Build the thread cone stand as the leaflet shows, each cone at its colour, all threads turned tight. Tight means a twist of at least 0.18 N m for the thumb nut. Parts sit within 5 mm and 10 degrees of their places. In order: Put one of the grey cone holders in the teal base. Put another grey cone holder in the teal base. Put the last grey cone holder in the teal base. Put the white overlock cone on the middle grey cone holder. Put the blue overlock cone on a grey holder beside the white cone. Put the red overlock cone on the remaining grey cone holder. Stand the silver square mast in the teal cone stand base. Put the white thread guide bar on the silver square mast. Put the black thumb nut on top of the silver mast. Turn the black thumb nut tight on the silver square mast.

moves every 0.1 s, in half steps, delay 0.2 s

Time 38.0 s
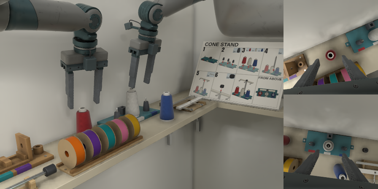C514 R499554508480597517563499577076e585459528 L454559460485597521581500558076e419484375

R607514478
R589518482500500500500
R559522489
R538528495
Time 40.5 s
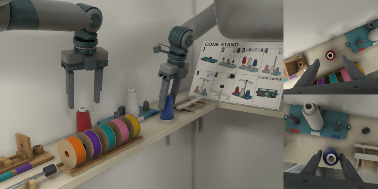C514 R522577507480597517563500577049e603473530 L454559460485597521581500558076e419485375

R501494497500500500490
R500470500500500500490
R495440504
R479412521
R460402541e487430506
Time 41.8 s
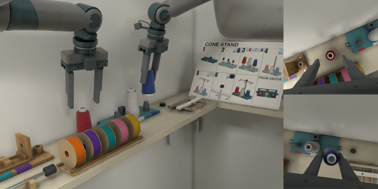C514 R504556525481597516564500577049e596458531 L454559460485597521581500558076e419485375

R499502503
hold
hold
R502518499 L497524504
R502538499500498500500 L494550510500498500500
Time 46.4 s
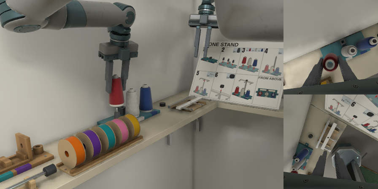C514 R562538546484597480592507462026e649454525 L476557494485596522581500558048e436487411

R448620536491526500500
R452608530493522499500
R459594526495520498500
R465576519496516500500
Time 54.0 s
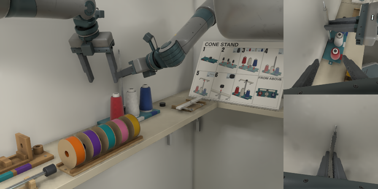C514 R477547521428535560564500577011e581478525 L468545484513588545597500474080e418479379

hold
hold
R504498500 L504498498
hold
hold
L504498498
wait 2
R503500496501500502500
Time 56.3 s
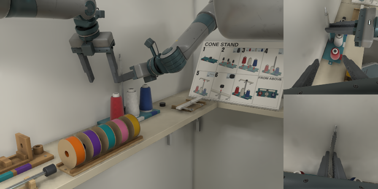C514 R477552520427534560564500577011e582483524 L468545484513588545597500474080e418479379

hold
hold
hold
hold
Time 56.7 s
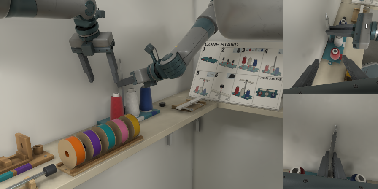C514 R477556520427533560563500577011e581485523 L468545484513588545597500474080e418479379

R502502499500500500517
hold
R502500499
hold
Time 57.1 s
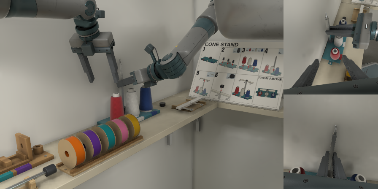C514 R477556520427534560563500577025e581485523 L468545484513588545597500474080e418479380

R515492489 L501496493500494500460
R535482472 L498494486500484500460
R563470465496500495500e534480515 L493494477500472500467e498500492
R592460470490500487497 L490492469498462501500e498502490
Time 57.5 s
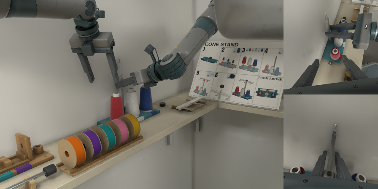C514 R478557520427533560563500577028e581486523 L468545484512588545597499475065e418479379

R614466488483500479500e600452534 L485492463498454501500e497502488
R631486511478500473500 L484492461498450501500
R639510527475500472500 L484494461500450500500
R642526537475500472500 L486496462500450500500
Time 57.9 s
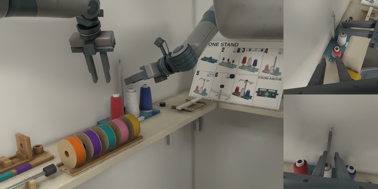C514 R489552516429539558563500577025e589481527 L466544480504589546600499492032e418479378

R641536541475500470500e651462510 L486500462498450501500
R641540541475500470500 L486504462498448501500
R641540541475500470500e649470491 L486508467498450501500
R641542541475500472500e641470484 L488512470498452501500
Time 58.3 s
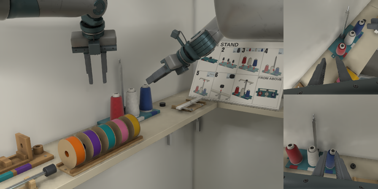C514 R511555521437557552563500577025e612474530 L463544474492589545598499519032e418481376

R641540541475500472500e639474476 L490516474500458500500
R640540542475500472500e624472472 L492520479500462500500
R636540539477500471500e610476470 L494522483500470500500
R626542537478500473500e591476472 L497524488498476501500
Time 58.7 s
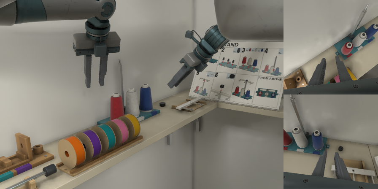C514 R533562528447573543563500577025e636470529 L461546470480589541590500544032e419485378

R609542534479500475500e570488475 L497520493498482501500
R591542532481500478500e547492482
R566540526485500483500
R538538519490500487500
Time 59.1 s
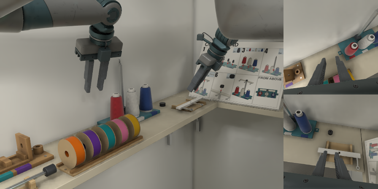C514 R553568534459585534563500577025e652466524 L461549468474589537582500557032e421488380

R519530511 L500500496
R505518506497500495500
hold
hold
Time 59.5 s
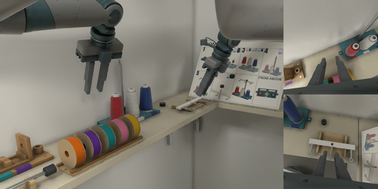C514 R561575538465590527563501577025e655466523 L461550468473589536581500559032e421489380

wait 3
R498498496
R497498495 L496498497
hold
hold
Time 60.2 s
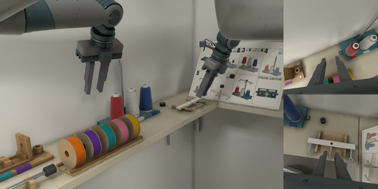C514 R561576539467590527563500577025e654466523 L461550468473589536581500559032e421489380

R498498496
hold
hold
R494512505
R487528510
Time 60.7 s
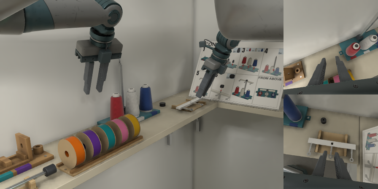C514 R561576538467590527563500577025e654467523 L460550468473589536581500559032e421489380

R481544516501502497500
R479550517
R480548514
R485542511500500500500
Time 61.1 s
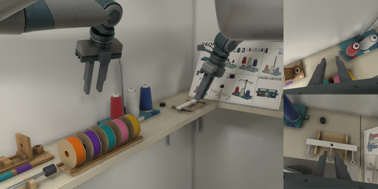C514 R559581540467591527564500577025e651468524 L460550468473589536581501559032e421489380

R490528507
hold
hold
hold
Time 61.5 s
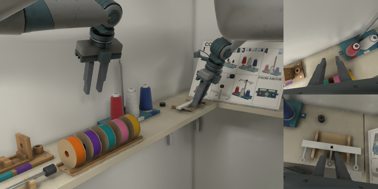C514 R557587542468591527564500577025e646473525 L460550468473589536581500559032e421489380

hold
R501498497500500500475
hold
hold
hold
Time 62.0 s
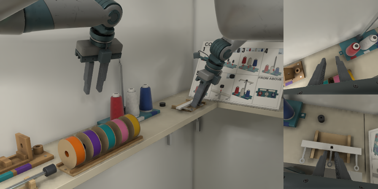C514 R557588542468591527564500577011e645473525 L460550468473589536581500559032e421489380

R498482496
R496458497501500502500e505474502
R480428492502500504500
R456410481501500506500
R428404470500500509500
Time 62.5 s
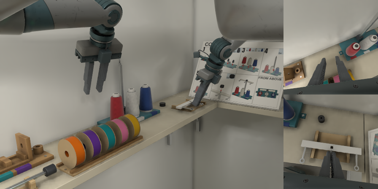C514 R556586542467591527564500577005e646472525 L460550468473589536581501559032e421489380

R405404463499500512500
R393410458499500512500e441476519
R389414458499500512500e433474521
R388416456500500513500e425476520
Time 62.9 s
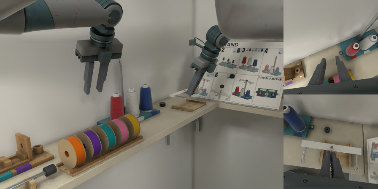C514 R548572539464589527564503577005e644467527 L460550468473589536581501559032e421489380

R388416456498500514500
R387418454498500514500
R387416454498500514500 L501498497
R388418456500498513500e412478511
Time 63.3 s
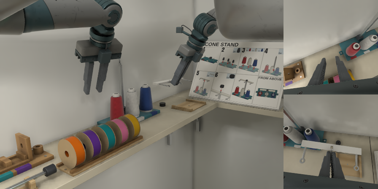C514 R530559533458587527563507577005e634463530 L460550468473589536581500559032e421489380

R386418457500498513500e411474509
R386418457500498513500e408472506
R388418456500500513500e409476504
R393422458500500513500e409478499
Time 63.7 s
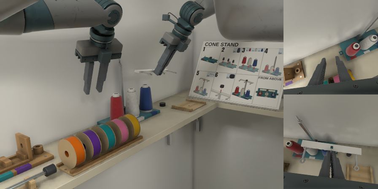C514 R513547526452584526563512577005e621460531 L460550468473589536581500559032e421489380

R399428460500500513500
R407442462499500512500
R417456466499500512500
R436476473498500510500
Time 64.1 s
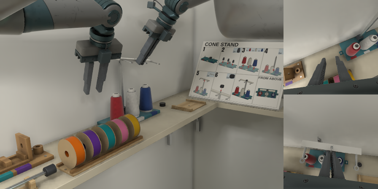C514 R496535520446581525562517577005e608456532 L460550467473589536581500559032e421489380

R457496480
R477508489500500504500
hold
R496504497
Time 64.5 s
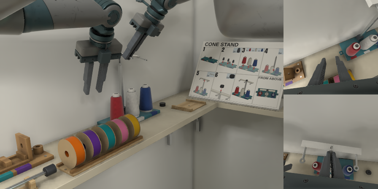C514 R484530516443578525561520577005e599456531 L460550467473589536581500559032e421489380

hold
hold
hold
hold
